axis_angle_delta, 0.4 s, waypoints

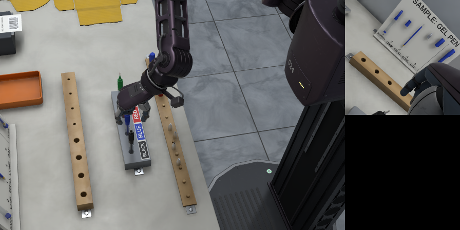R 518 -37 174, 1 0 -100, 100 -5 1, 29, tips 13 11 105, 12 68 106, 6 37 62, -8 34 55, -18 33 50. Base. Camera 670 664 1146, -21 -57 -80, -96 27 6

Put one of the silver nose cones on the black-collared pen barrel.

position: 0.1 0.0 0.3; rotation: 0.64 0.77 -0.05 0.5; gripper: 3.1; thumb: 0.0 -0.2 0.1; index: 0.2 0.4 0.1; middle: -0.1 0.0 0.5; ring: 0.0 0.0 -0.1; little: -0.1 0.0 0.0
base: 0.0 0.0 0.0
